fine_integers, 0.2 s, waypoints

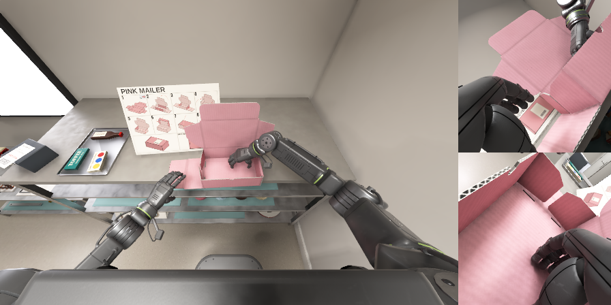R 502 -49 875, 8 1 -100, 5 100 1, 60, tips 12 2 104, 17 75 105, 3 75 105, -11 77 102, -23 77 91. L 382 196 912, 65 -25 -72, -60 42 -68, 81, tips 13 10 103, 18 -90 104, 4 -89 105, -10 -90 102, -23 -88 86. Base. Head 0 52. Camera 124 2 1452, 62 0 -78, 0 -100 0
50185,-4938,87460,777,30641,116,6008,1192,222,10439,1725,7500,10524,332,7479,10498,-1071,7654,10220,-2285,7666,9112,38199,19647,91223,-12504,22152,-7876,8060,1287,1049,10318,1763,-8950,10374,364,-8938,10534,-1044,-9024,10196,-2341,-8783,8570,0,0,0,6,9020

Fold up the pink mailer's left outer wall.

50175,-5093,86428,775,30671,47,5788,1306,458,10488,1752,7391,10567,332,7562,10498,-1077,7703,10222,-2299,7776,9110,36750,19560,89346,-12904,20204,-8662,8060,1308,1059,10328,1758,-8952,10373,365,-8920,10534,-1041,-8960,10199,-2333,-8804,8609,-6,4,-1,1,9019
